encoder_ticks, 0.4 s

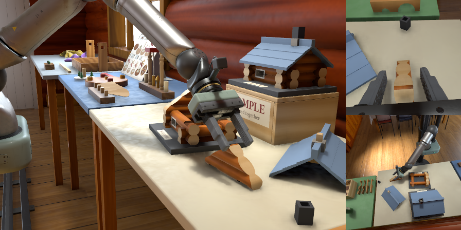R joints 13 45 -32 92 -49 22 -84, 523 -491 79, 8 -76 -64, -99 -10 0, 52. Torso joints 387. Base. Camera 116 -1075 317, 40 88 -25, 91 -41 1
2195,2559,1689,3096,1490,2303,1092,52,387,0,0,2048

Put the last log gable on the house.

2168,2624,1650,3100,1472,2256,1163,52,387,0,0,2048
